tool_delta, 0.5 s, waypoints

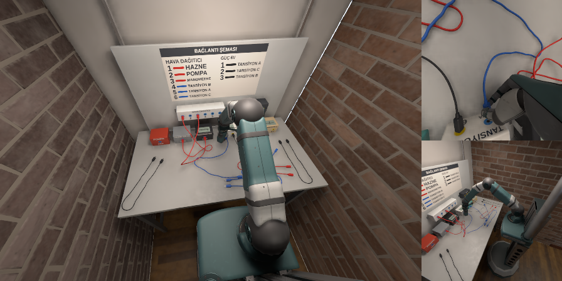R 106 764 665, 38 70 60, -55 70 -46, 1, tips 17 35 124, 16 58 125, 6 45 63. Base. Head -7 50. Camera 811, 0 77 64, 100 0 0

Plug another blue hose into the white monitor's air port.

R500494502500501501499t502518493i504481492m500500500 B500500500
